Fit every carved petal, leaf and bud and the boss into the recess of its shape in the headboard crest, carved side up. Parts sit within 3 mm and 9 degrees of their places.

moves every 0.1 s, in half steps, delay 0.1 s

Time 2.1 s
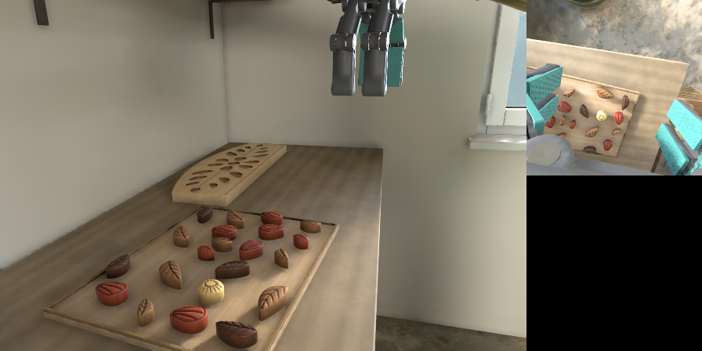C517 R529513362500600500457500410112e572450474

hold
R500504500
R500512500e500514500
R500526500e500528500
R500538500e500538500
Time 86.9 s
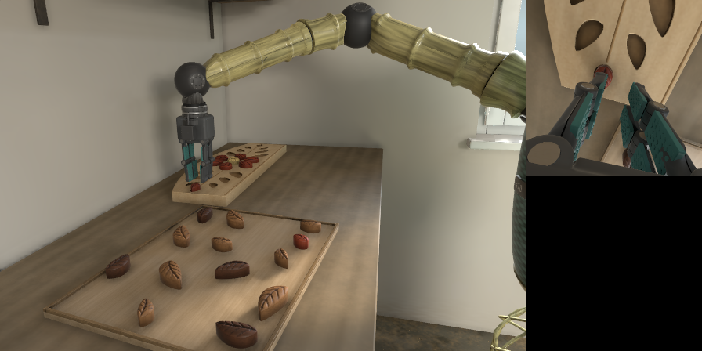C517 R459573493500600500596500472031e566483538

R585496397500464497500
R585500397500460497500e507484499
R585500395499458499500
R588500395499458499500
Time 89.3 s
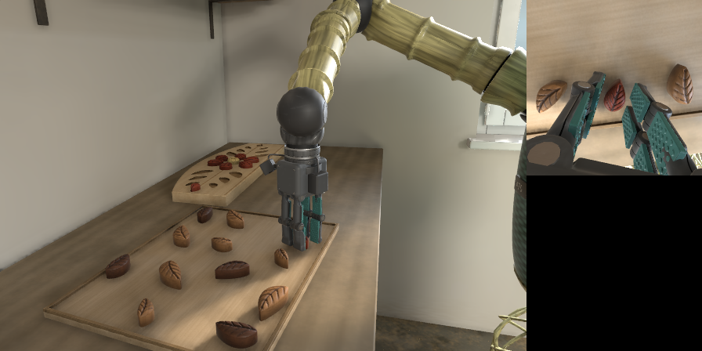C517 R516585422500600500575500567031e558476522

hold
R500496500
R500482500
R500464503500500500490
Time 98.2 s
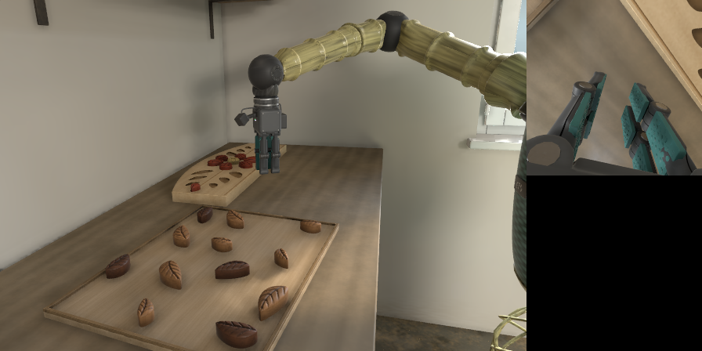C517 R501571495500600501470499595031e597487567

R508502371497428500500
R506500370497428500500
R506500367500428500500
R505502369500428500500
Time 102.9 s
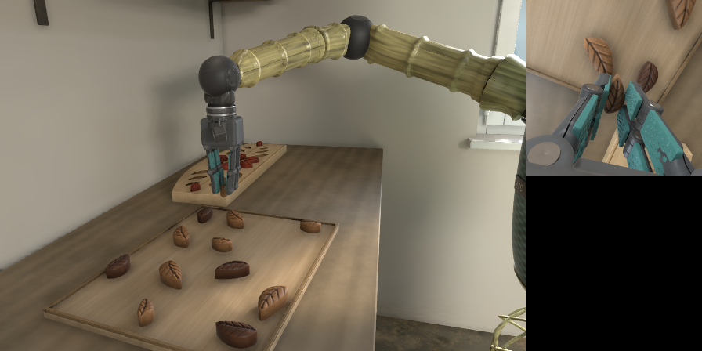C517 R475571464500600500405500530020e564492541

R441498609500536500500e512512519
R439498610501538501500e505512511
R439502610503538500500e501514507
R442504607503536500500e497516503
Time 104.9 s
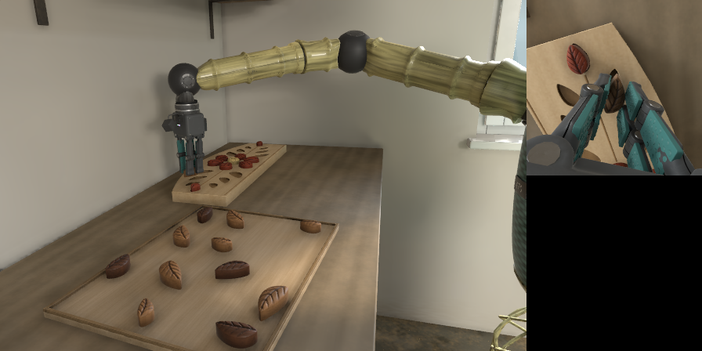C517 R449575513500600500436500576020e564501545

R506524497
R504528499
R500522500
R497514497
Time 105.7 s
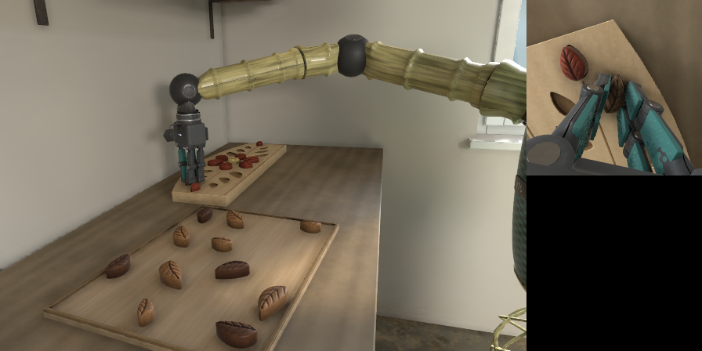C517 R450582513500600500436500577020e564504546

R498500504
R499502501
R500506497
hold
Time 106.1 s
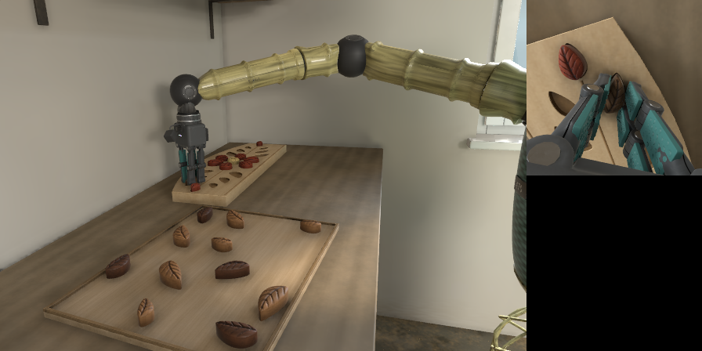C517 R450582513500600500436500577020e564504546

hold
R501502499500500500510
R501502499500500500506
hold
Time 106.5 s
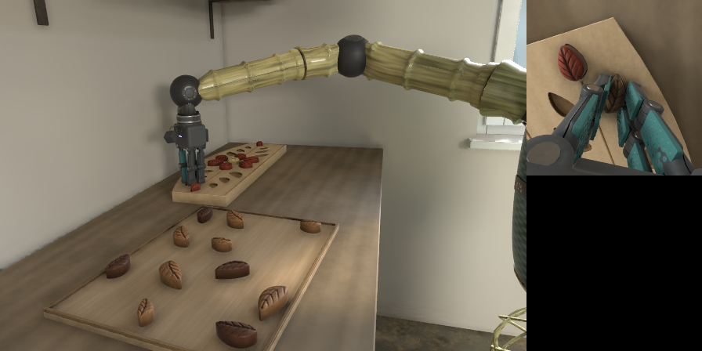C517 R450583513500600500436500577022e564504546

hold
R499500499
R499486499
R504468496
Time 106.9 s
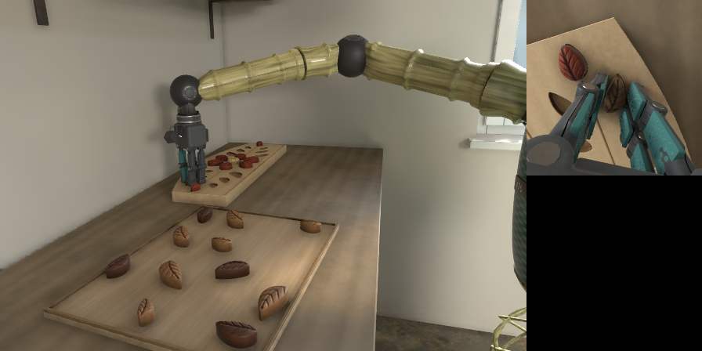C517 R450583513500600500436500577026e564504546

R522450479500502500500
R541448459500506500505
R562462435500514500500
R581482417500524500500
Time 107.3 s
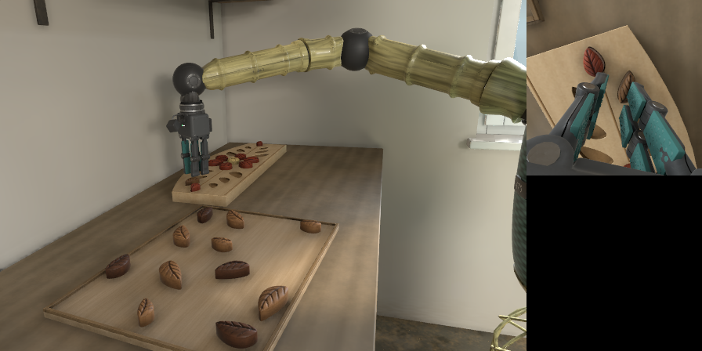C517 R454574509500600500438500578027e567498547

R590492412499532499500
R591498410499536499500
R590502412499536499500
R590500409499538499500
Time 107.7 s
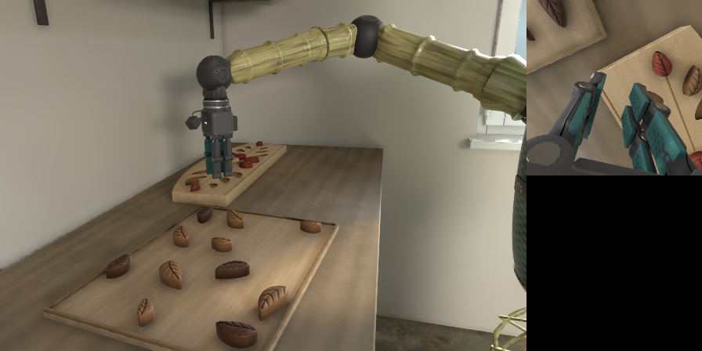C517 R473571490499600501457499590031e574490551

R590500409500538497500e510474496
R590502409499538496500
R589502410497538497500
R590502412499538499500
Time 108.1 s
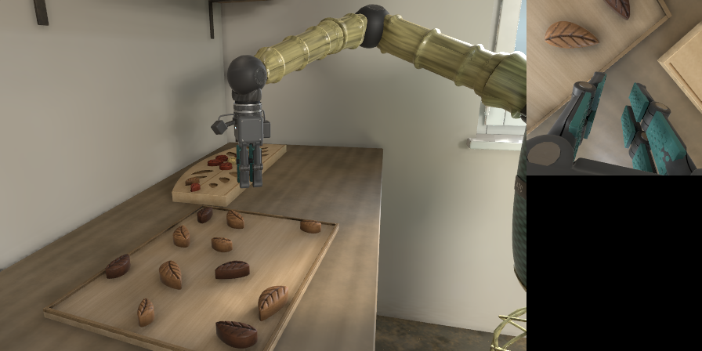C517 R492571470499600501484499599031e577483550

R591502410499538499500
R589508410499538499500
R578518420500536497500e481476466
R565528432500532497500
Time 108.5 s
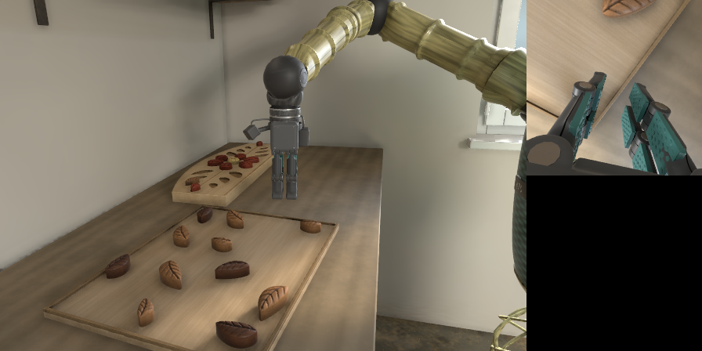C517 R512572450499600500513500599031e576474544

R548528452499522499500
R529522470499512499500
R514512486499506499500
hold
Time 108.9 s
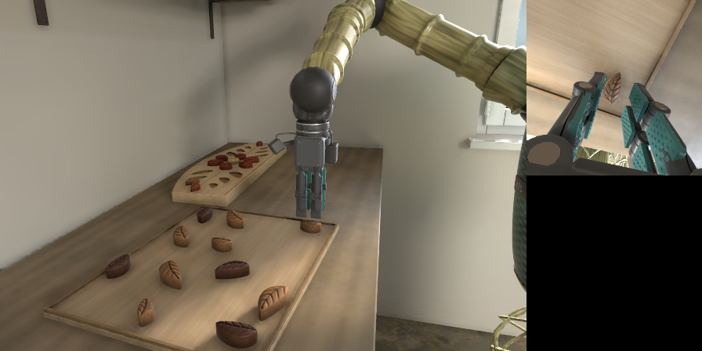C517 R523577439500600501530499595031e572472538

hold
hold
R499512499500498500500
R499524499500494500500
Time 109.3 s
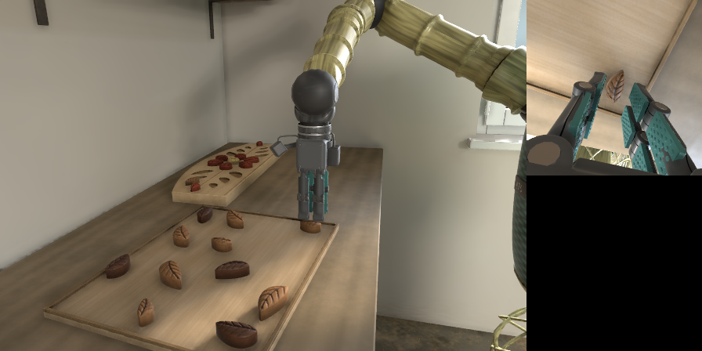C517 R523578439500600500531500595031e572472538

R497528500
R500526500
R501520501
R500512500500500500481
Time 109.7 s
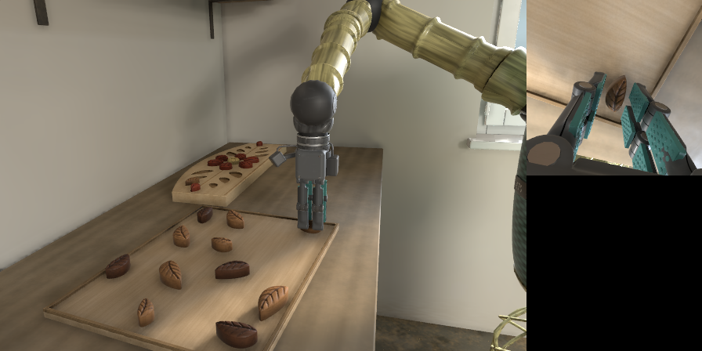C517 R523583439500600500528500596031e570475537

hold
hold
hold
R500498500
R500488500
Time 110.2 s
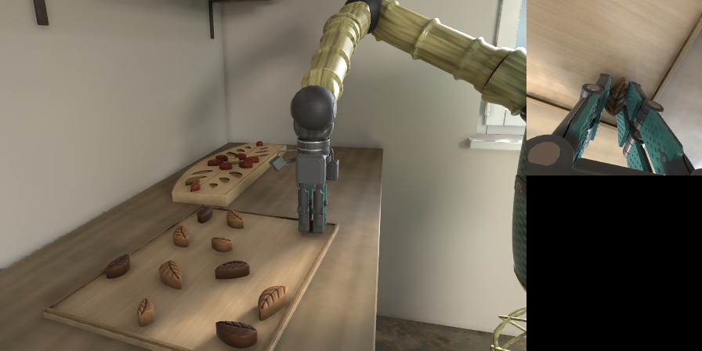C517 R523585439500600500528500596020e569475537

R500474500500500500490
R496458504
R487446515500496500500
R468452539500482500500
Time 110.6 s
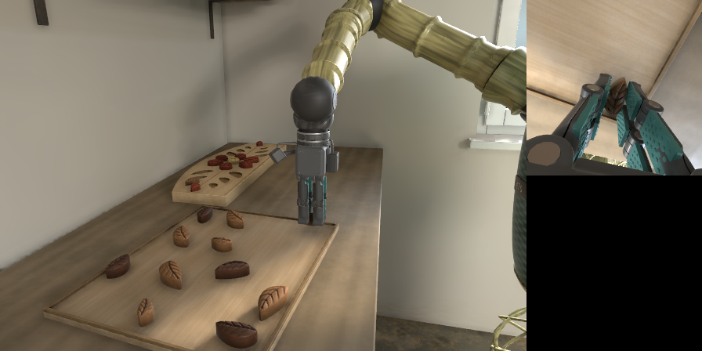C517 R523580439500600500528500596020e571473538

R448466561500468500500
R436482572500452500500
R434492576500438500500e513546543
R433496578501430501500
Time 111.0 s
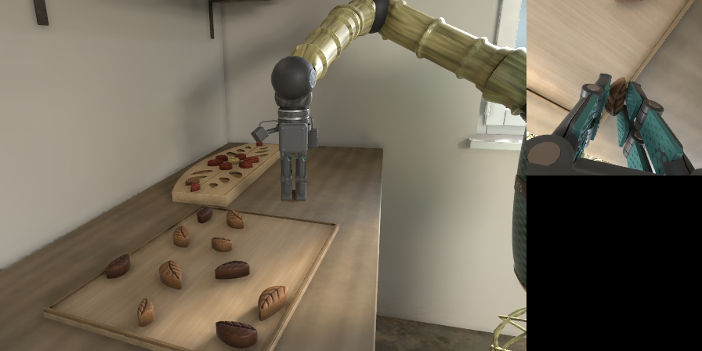C517 R512572451500600500505500600020e577476545

R432500579501428501500
R432500576501428501500
R433500575501428501500
R433500578501428501500
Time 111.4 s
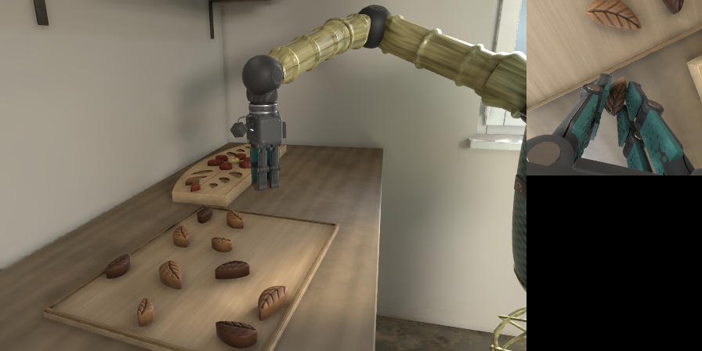C517 R497571469500600500452501588020e579485553

R432500579501428501500
R433500578501426501500
R433500575501426501500
R434504573501428501500
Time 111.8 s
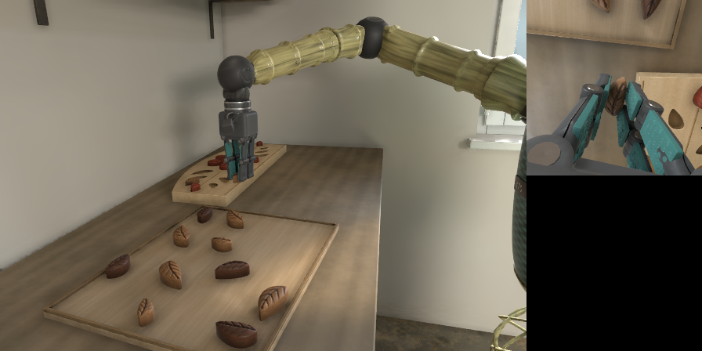C517 R482571487500600500413501549020e578493556

R436506572500428503500
R445512564500434503500
R455516551501444501500
R468514533501460501500
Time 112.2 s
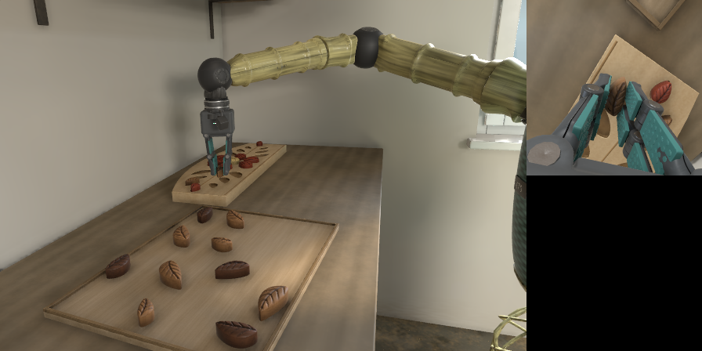C517 R469573503500600499400500497020e576499556

R478510518501476501500
R490504507501488501500
hold
hold
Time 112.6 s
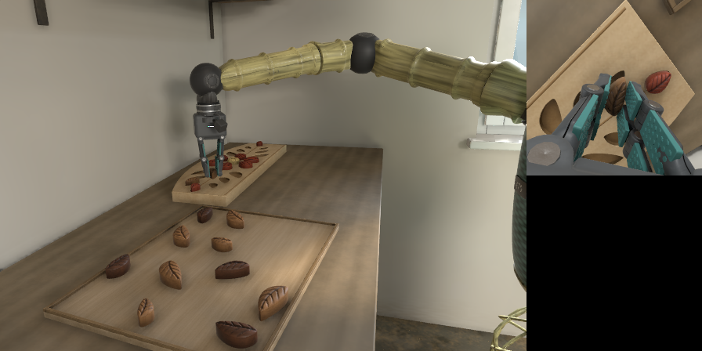C517 R464575509500600500403500476020e574502555

R502510496
R502522496
R500524497
R500520497
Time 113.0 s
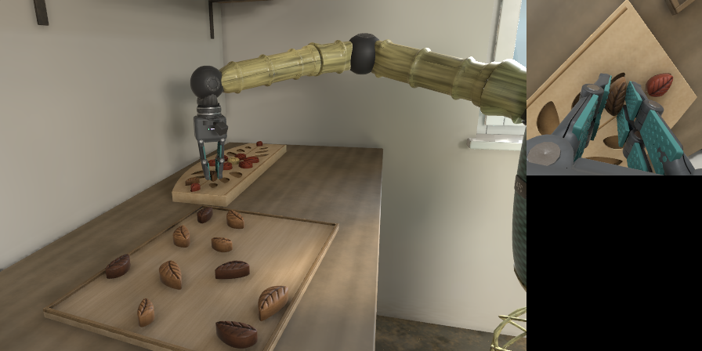C517 R464578508500600500403500476020e573503555

R502514496
R502508496
R503504500
R501502504
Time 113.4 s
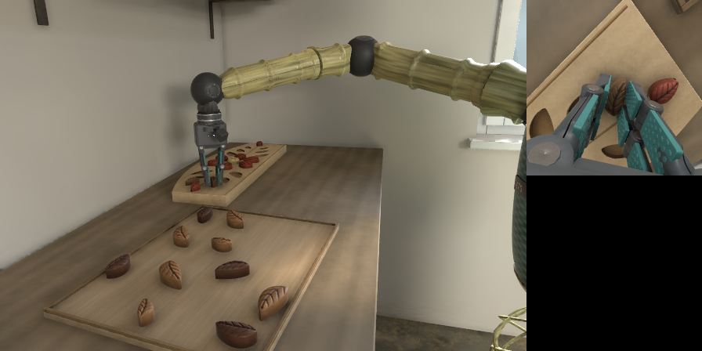C517 R464581508500600500403500476020e573504555

R497502503
R494504500
R497504497
R503504497
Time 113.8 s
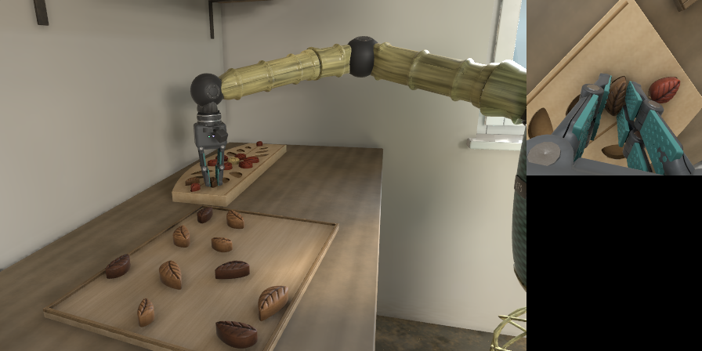C517 R464582508500600500403500476020e573505555

hold
R501502499
Re500510503
hold
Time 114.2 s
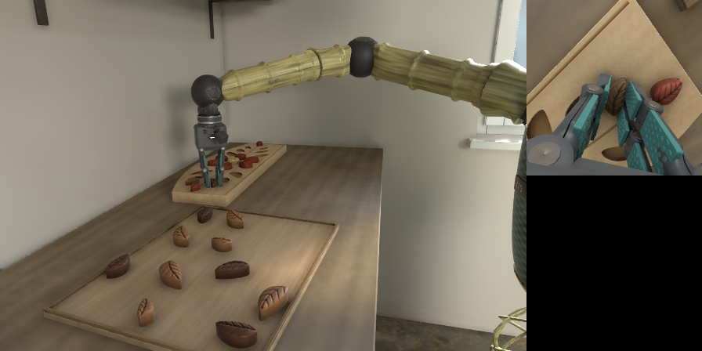C517 R464583508500600500403500476020e573505555

hold
R500500497500500500510
R500500497500500500506
hold
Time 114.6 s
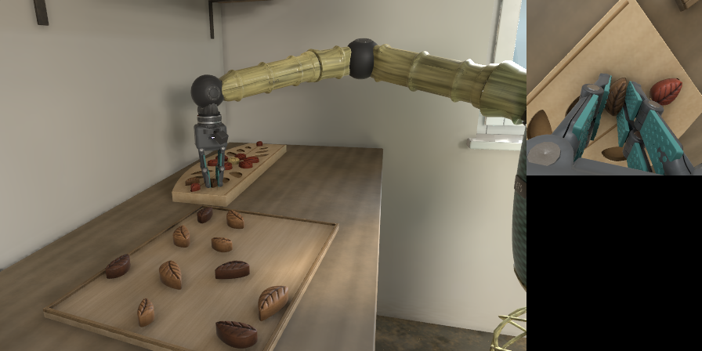C517 R464583508500600500403500476021e573506556

hold
R500498500
R500482500
R500464494
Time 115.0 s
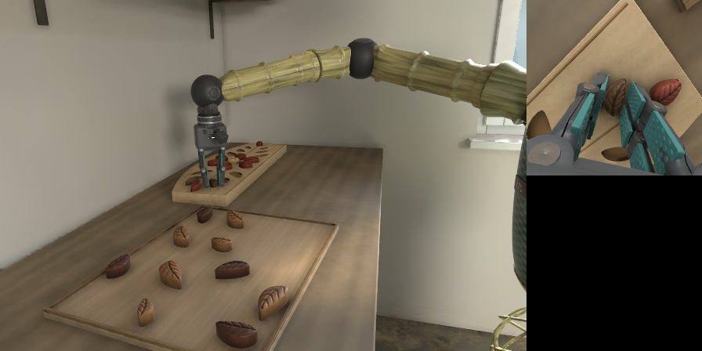C517 R464583508500600500403500476026e573506556

R499452467
R497450433500502500506
R494466401
R493482377
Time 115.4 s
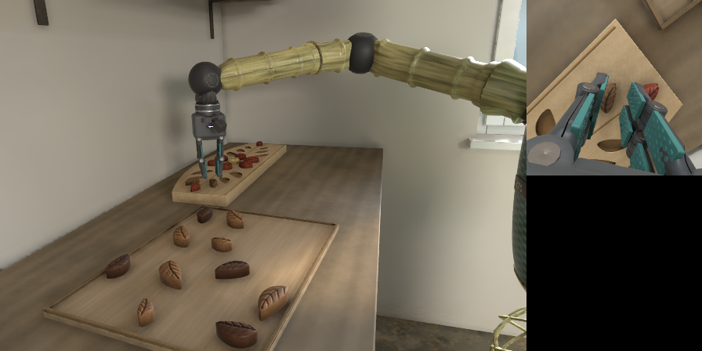C517 R464573501500600500403500477030e571501553

R492496370500502500500
R493498371500504500500
R493500371500504500500
R493500371500504500500
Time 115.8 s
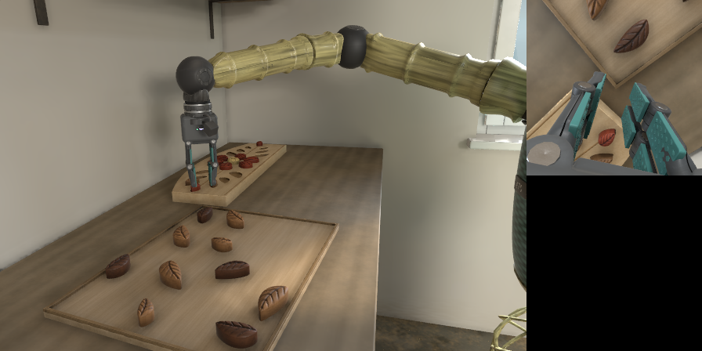C517 R462571473500600500402500479032e561498540

R493500368
R493500368499504501500
R493500371499504501500
R493500371500504500500
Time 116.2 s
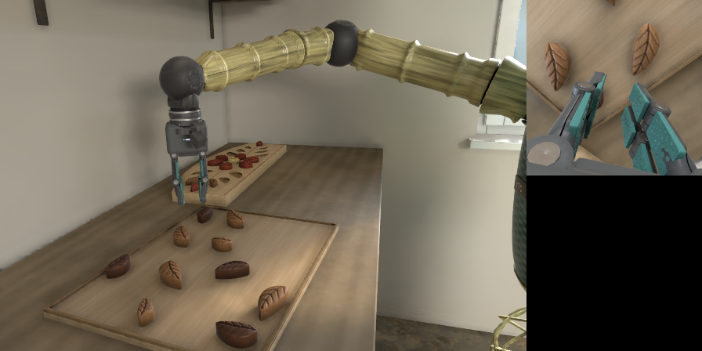C517 R460571444500600500402500481032e550496522

R493500371
R493500371499502501500
R493500371499504501500
R493500371
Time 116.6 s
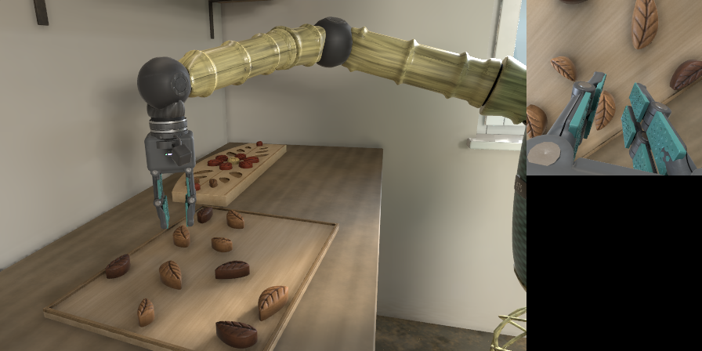C517 R459571415500600500401500484032e540496501

R492502370500504500500
R492506372
R494518384499504501500
R497528401
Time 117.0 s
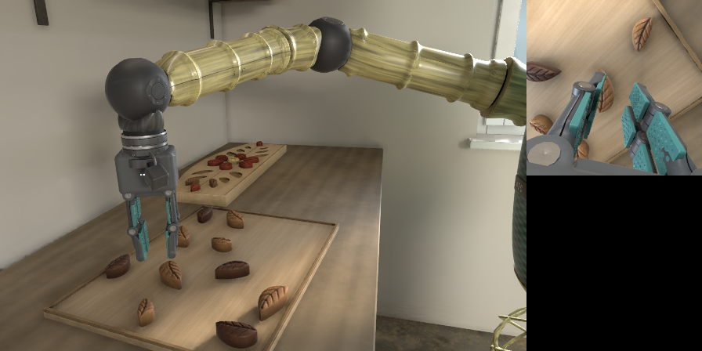C517 R457572386501600501401501487032e534498476

R496528432
R497522459
R498512483
hold
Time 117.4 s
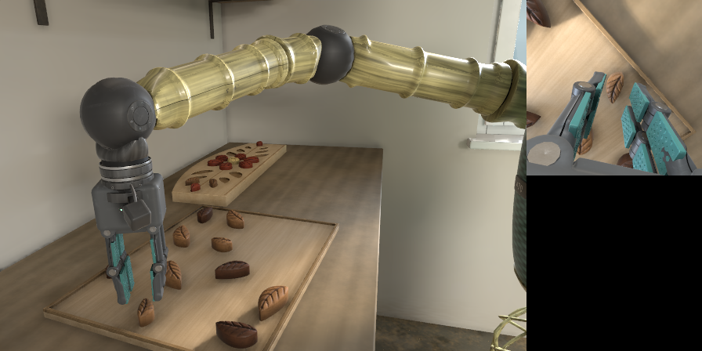C517 R456577370501600500401501488032e532503461

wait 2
R500500500
hold
R501500501
hold
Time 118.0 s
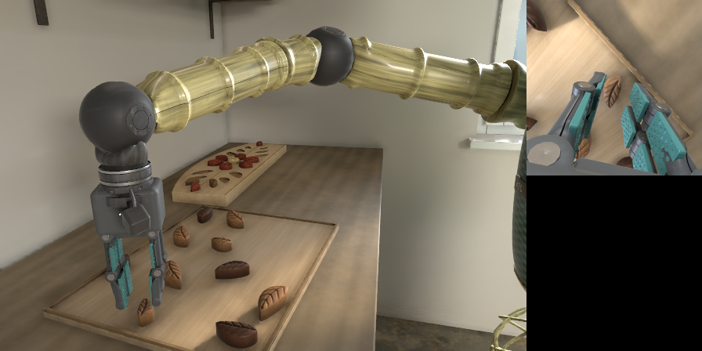C517 R456578369500600500401500488032e532504461

hold
R500500500
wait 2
R503510500500502500500
R504522499500504500500
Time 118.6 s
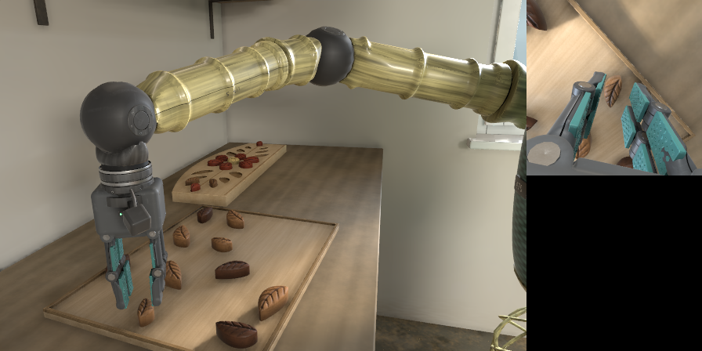C517 R456578369500600500401500488032e532504461

R504526499500504500500
R501526499
R500520500
R500514500500500500481
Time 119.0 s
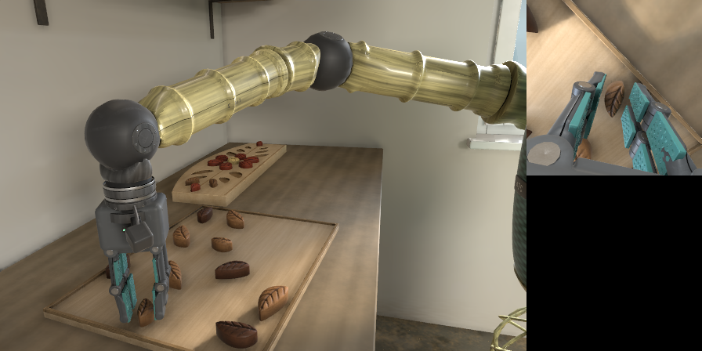C517 R457584369500600500400500490032e531506461

hold
hold
hold
R500496500
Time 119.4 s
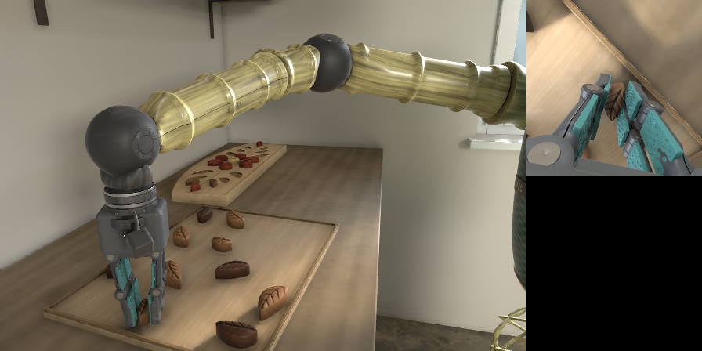C517 R456585369500600500400500490020e531507461

R500482500
R501464504500500500490
R506446527
R511438558
